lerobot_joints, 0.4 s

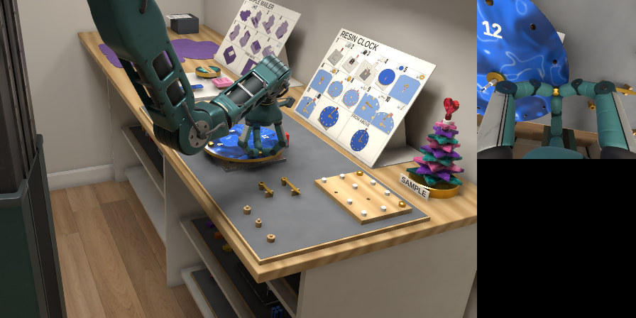R joints -37 19 90 31 -83 131, 402 311 892, 0 0 -100, -2 -100 0, 12, tips 0 -15 136, 12 7 136, -12 7 136. Torso joints 748. Base. Camera 117 -837 1467, 18 88 -45, 98 -18 4
{"j1.pos": -36.6, "j2.pos": 18.8, "j3.pos": 90.3, "j4.pos": 31.2, "j5.pos": -83.1, "j6.pos": 131.1, "grip.pos": 8, "thumb_x.pos": 0.0, "thumb_y.pos": -14.9, "thumb_z.pos": 135.8, "index_x.pos": 11.8, "index_y.pos": 6.8, "index_z.pos": 135.7, "middle_x.pos": -12.2, "middle_y.pos": 7.0, "middle_z.pos": 136.0, "t1.pos": 747.6, "forward.pos": 0.0, "left.pos": 0.0, "turn_left.pos": 0.0}

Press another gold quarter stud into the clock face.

{"j1.pos": -35.1, "j2.pos": 22.3, "j3.pos": 94.4, "j4.pos": 29.0, "j5.pos": -87.8, "j6.pos": 138.2, "grip.pos": 20, "thumb_x.pos": 0.0, "thumb_y.pos": -24.2, "thumb_z.pos": 135.8, "index_x.pos": 20.9, "index_y.pos": 11.5, "index_z.pos": 135.7, "middle_x.pos": -21.1, "middle_y.pos": 11.6, "middle_z.pos": 135.9, "t1.pos": 747.5, "forward.pos": 0.0, "left.pos": 0.0, "turn_left.pos": 0.0}
